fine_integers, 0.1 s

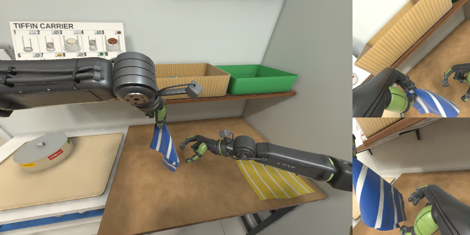R 427 -103 907, -9 81 -58, 99 11 0, 56, tips 15 11 124, 23 82 125, 6 82 126, -10 40 66, -22 39 60. L 426 -9 1069, 6 0 -100, -99 15 -6, 0, tips 17 -44 122, 23 -57 125, 6 -54 124, -10 -43 56, -22 -42 51. Base. Head -9 34. Camera 109 -15 1317, 81 -12 -57, -15 -99 0
42734,-10291,90714,-15409,-17214,-8018,5593,1450,1107,12402,2332,8219,12535,644,8181,12565,-995,3980,6609,-2159,3944,5959,42569,-915,106930,-20201,23475,-677,0,1653,-4409,12178,2325,-5719,12510,589,-5365,12428,-969,-4259,5619,-2203,-4180,5082,0,0,0,-1495,6015

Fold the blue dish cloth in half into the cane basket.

42734,-10296,90712,-15410,-17214,-8018,5579,1459,1117,12405,2328,8226,12531,645,8188,12560,-1002,3995,6554,-2173,3940,5907,42559,-928,106942,-20200,23476,-678,19,1679,-5402,11754,2218,-4974,12253,577,-4773,12107,-978,-4273,5609,-2156,-4169,5130,-3,-3,-2,-1503,6015
